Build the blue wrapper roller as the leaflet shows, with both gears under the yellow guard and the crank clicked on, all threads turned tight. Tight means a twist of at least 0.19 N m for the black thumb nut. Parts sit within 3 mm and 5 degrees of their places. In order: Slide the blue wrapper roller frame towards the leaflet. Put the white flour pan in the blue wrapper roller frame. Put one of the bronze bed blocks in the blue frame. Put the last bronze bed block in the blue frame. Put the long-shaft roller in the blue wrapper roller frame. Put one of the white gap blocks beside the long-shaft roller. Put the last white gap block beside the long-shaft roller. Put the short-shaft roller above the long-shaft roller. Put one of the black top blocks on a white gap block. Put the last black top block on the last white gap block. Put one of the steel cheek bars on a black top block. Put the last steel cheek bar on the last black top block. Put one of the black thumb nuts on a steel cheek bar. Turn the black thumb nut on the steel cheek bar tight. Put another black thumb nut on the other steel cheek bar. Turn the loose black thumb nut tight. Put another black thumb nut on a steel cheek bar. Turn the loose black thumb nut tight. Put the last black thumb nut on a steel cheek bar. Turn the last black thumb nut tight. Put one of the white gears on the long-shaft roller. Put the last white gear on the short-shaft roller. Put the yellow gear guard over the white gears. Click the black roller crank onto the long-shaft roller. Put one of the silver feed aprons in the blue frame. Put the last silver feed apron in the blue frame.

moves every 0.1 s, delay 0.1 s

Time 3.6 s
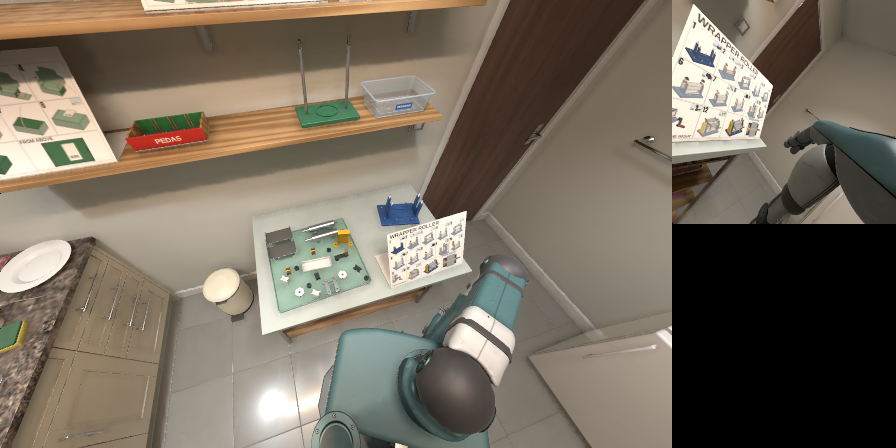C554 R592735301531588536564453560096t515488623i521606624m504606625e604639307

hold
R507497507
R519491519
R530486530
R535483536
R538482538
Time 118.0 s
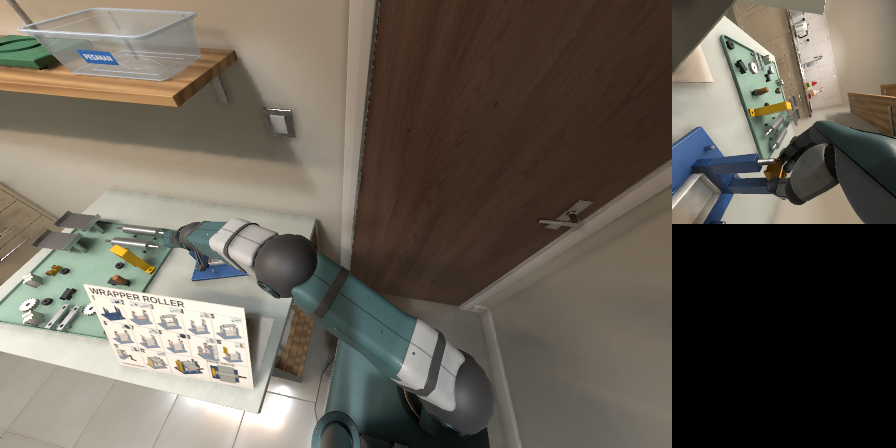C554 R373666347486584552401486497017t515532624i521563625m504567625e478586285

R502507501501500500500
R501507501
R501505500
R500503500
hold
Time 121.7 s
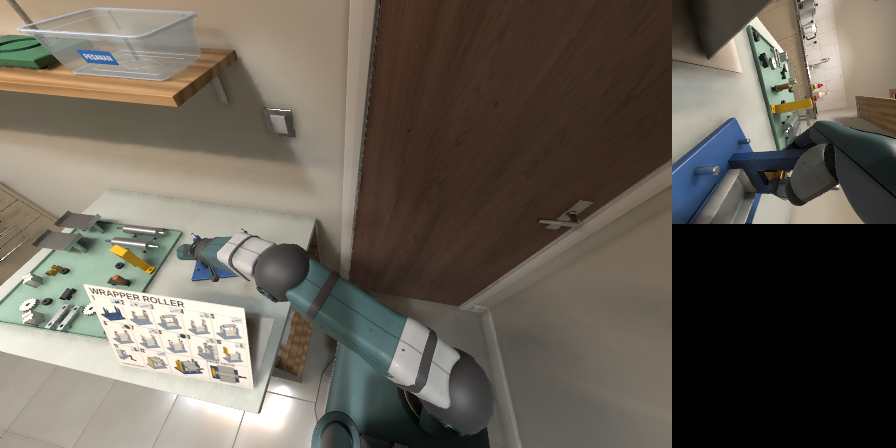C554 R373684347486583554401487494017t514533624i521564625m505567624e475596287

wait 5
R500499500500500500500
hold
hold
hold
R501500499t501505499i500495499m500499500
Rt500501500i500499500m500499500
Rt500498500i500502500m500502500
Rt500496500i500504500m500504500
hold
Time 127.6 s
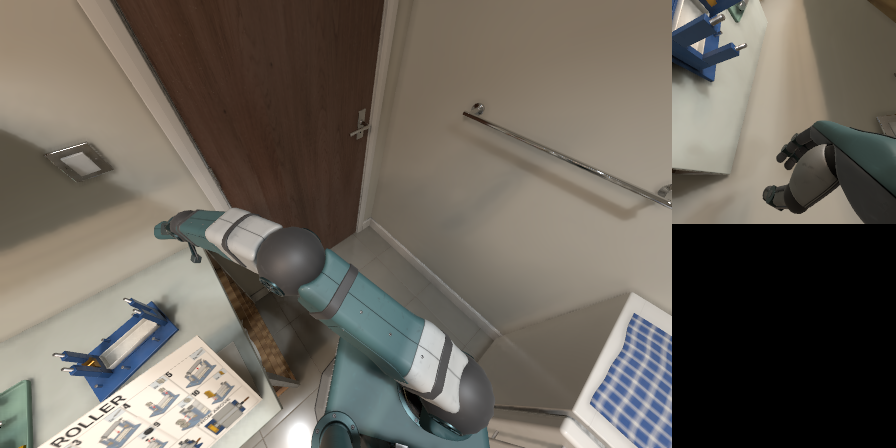C554 R374654348486583555401487494036t515522624i521572626m504572625e481579284

B444505417
B445505420
B448504424
B450504428
R500501501 B452504430
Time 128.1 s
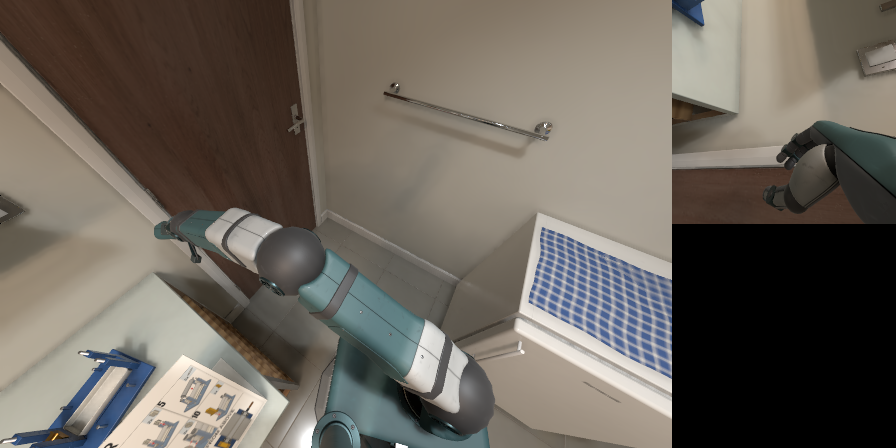C554 R374654348486583555401487494036t515522624i521572626m504572625e481579284

B456504434
R500500500 B460503441
B463503448
R500500499 B467503453
B471502459
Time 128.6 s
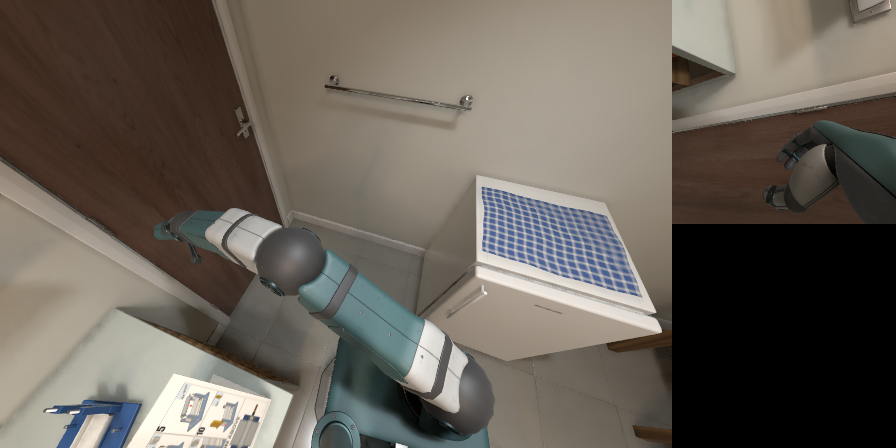C554 R374654348486583555401487494036t515522624i521572626m504572625e481579284

R500500501 B475502468
R499500500 B480501475
B485501481
R500500500 B489501487
R500500500 B494501491
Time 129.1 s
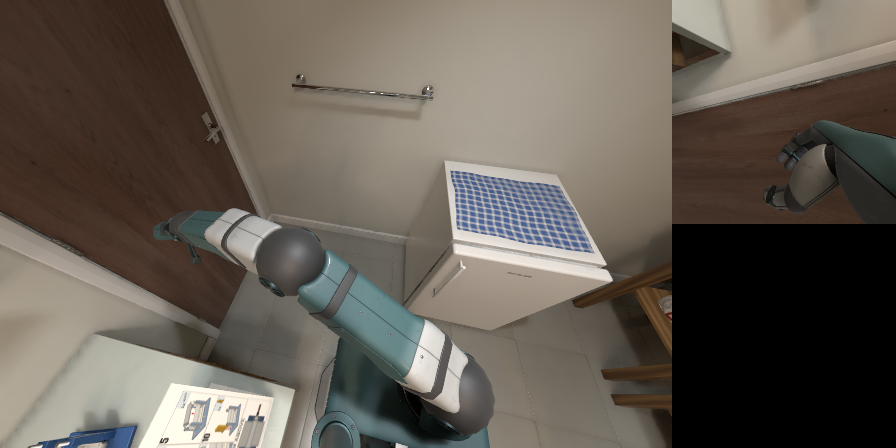C554 R373654347486583555401487494036t515522624i521572626m504572625e481579284

B496501497
B492501498
B481501497
B469501498
B458501503
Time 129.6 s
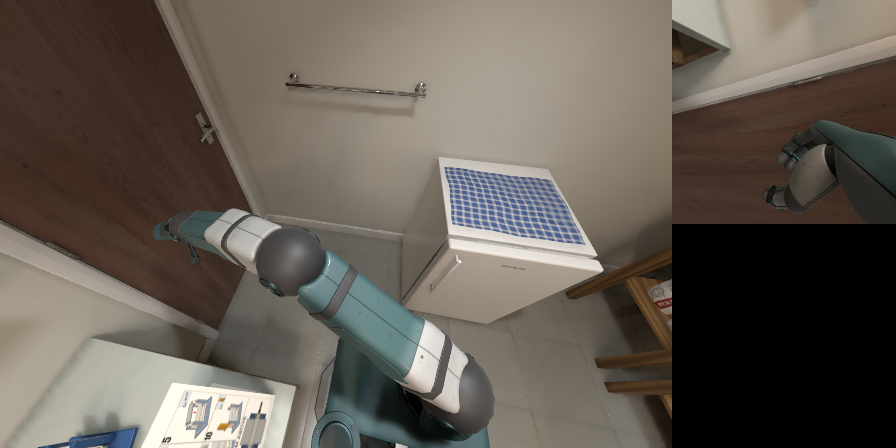C554 R373654347486583554401487494036t515522624i521572626m504572625e481579283

B450500505
B442500505
B436499503
B432499502
B430499501
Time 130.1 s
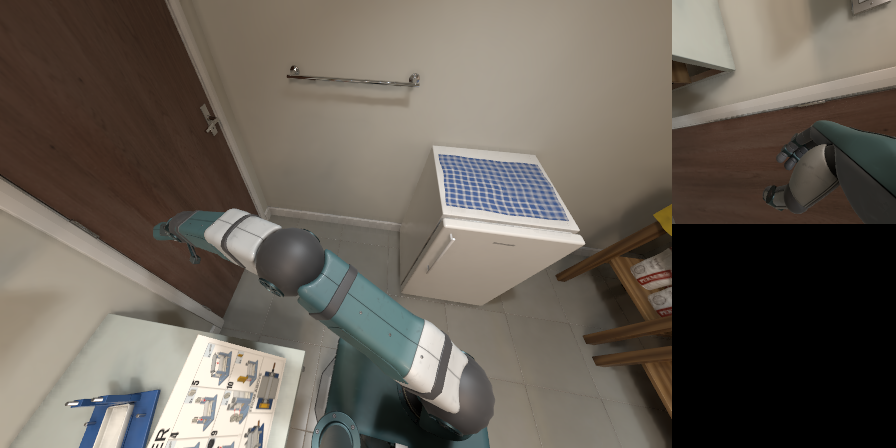C554 R373654347486583554401487494036t515522624i521572626m504572625e481579283

B430499499
B433499498
B436499498
B442499497
B449498497
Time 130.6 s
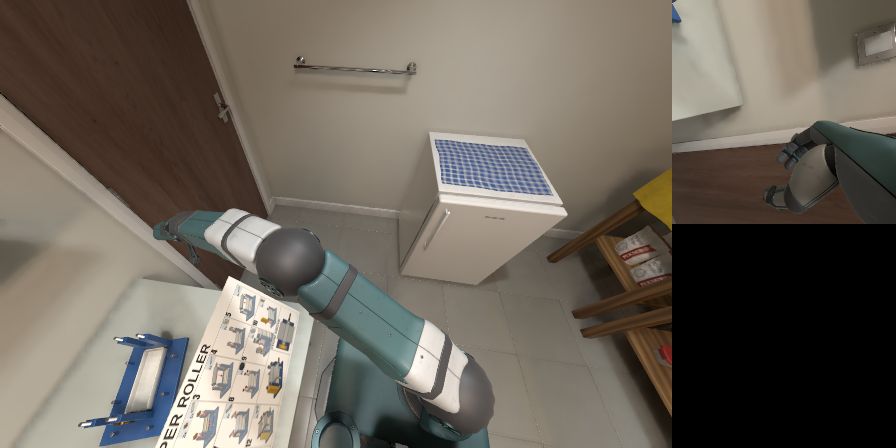C554 R373654347486583554401487494036t515522624i521572626m504572625e481579284

B458498497
B469499496
B480499495
B491499497
B498499503
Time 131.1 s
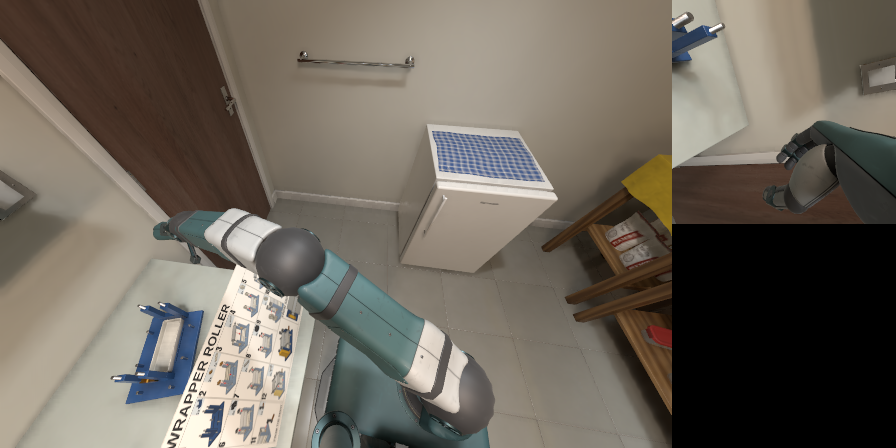C554 R373654347486583555401487494036t515522624i521572626m504572625e481579284

B501499512
B500499525
R499500498 B500499537
B500499547
R500500499 B500499555
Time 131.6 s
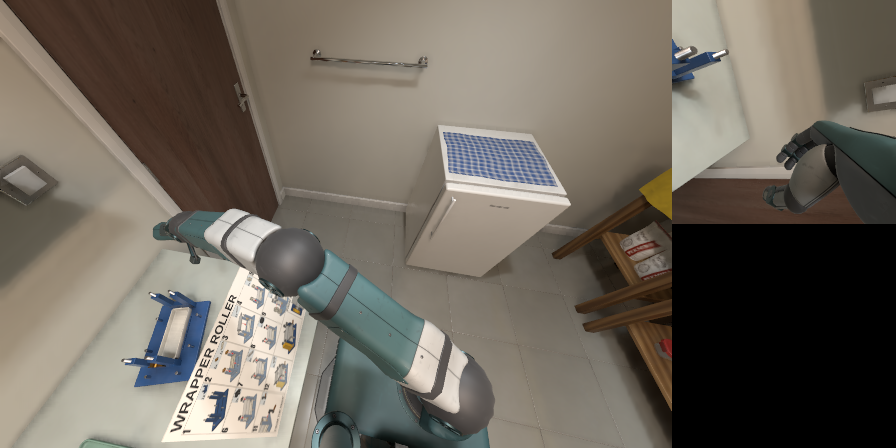C554 R373654347486583554401487494036t515522624i521572626m504572625e481579284

R500499499500500500500 B500499563
B500499571
B500499577
B500499580
B500499582
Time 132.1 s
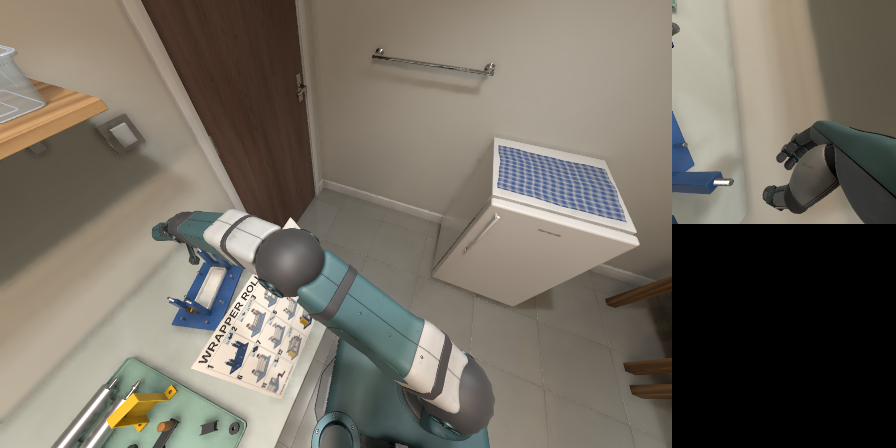C554 R373654346486583554401487493036t515522624i521572626m504572625e481579283

R500500499 B500499582
B500498582
B501498580
B501498576
B501498571
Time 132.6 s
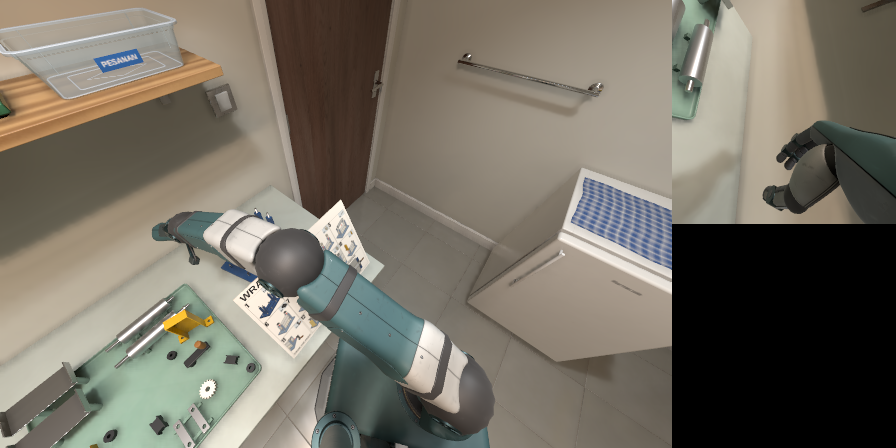C554 R373654346486583554401487493036t515522624i521572626m504572625e481579284

B500498564
R501499500 B500498555
B500498546
R501500501 B501498536
B501498526
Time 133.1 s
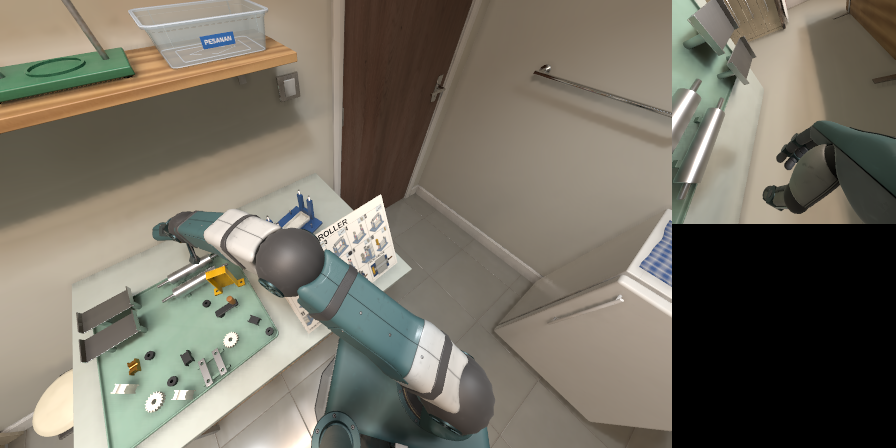C554 R373654347486583554401487494036t515522624i521572626m504572625e481579284

R501500501 B501498515
R501499501
R501499501
hold
hold
